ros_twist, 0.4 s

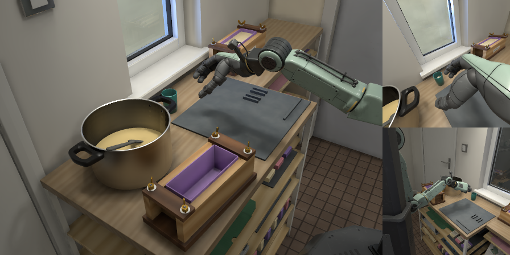R 525 -416 162, 72 -12 -69, -16 -99 0, 79, tips 19 7 149, 31 105 150, 8 105 150, -13 49 80. Base. Camera 757 498 703, -17 -78 -60, -97 24 -4

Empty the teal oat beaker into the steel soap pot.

twist: {linear: {x: 0.020, y: -0.137, z: -0.114}, angular: {x: -0.13, y: -0.49, z: -0.33}}
gripper: {position: 0.079}
thumb: {thumb_x: 0.000, thumb_y: 0.000, thumb_z: 0.000}
index: {index_x: 0.000, index_y: 0.000, index_z: 0.000}
middle: {middle_x: 0.000, middle_y: 0.000, middle_z: 0.000}
ring: {ring_x: 0.000, ring_y: 0.000, ring_z: 0.000}
cmd_vel: {linear: {x: 0.000, y: 0.000}, angular: {z: 0.000}}
